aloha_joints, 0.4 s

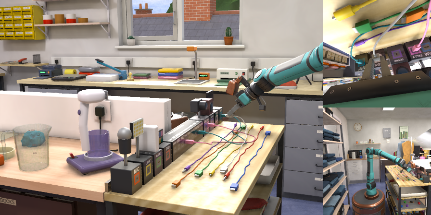R joints 23 -3 112 42 41 -64, 717 -174 73, 68 19 -71, -27 96 0, 19. Base. Camera -344 1385 471, 68 -70 -19, -72 -69 -3
[0.404, -0.050, 1.963, 0.740, 0.715, -1.124, 0.17, 0.000, 0.000, 0.000]

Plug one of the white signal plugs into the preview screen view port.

[0.400, 0.016, 1.938, 0.812, 0.727, -1.246, 0.00, 0.000, 0.000, 0.000]
